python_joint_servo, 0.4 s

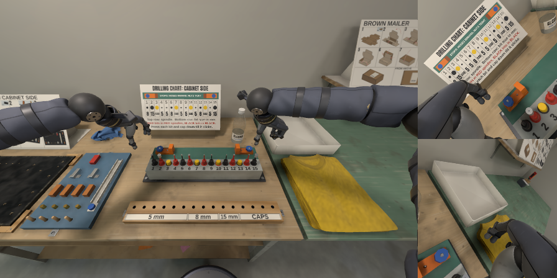R joints 111 36 -111 102 75 -100 125, 558 -232 207, 1 0 -100, 44 -90 1, 73, tips 15 1 124, 24 89 125, 6 89 125, -10 40 66, -21 39 59. L joints 112 63 -109 110 76 -56 39, 558 269 209, 1 0 -100, -97 22 0, 70, tips 15 -4 124, 24 -89 126, 6 -89 125, -10 -40 66, -21 -39 60. Torso joints 662. Base. Camera 134 -1 581, 75 0 -66, -1 -100 0
right.servo_j([1.942, 0.622, -1.942, 1.773, 1.305, -1.751, 2.186])
right.gripper.move(0.073)
right.move_thumb(0.015, 0.001, 0.124)
right.move_index(0.024, 0.089, 0.125)
right.move_middle(0.006, 0.089, 0.125)
right.move_ring(-0.010, 0.040, 0.066)
right.move_little(-0.021, 0.039, 0.059)
left.servo_j([1.947, 1.108, -1.907, 1.922, 1.331, -0.983, 0.686])
left.gripper.move(0.070)
left.move_thumb(0.015, -0.004, 0.124)
left.move_index(0.024, -0.089, 0.126)
left.move_middle(0.006, -0.089, 0.125)
left.move_ring(-0.010, -0.040, 0.066)
left.move_little(-0.021, -0.039, 0.060)
torso.move(0.662)
base.move(0.000, 0.000, 0.000)

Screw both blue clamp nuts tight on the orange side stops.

right.servo_j([2.063, 0.812, -1.927, 1.982, 1.265, -1.662, 1.891])
right.gripper.move(0.070)
right.move_thumb(0.015, 0.004, 0.124)
left.servo_j([2.026, 1.201, -1.862, 1.977, 1.421, -1.086, 0.609])
left.move_thumb(0.016, -0.004, 0.124)
left.move_index(0.023, -0.090, 0.125)
base.move(0.000, 0.000, -0.001)
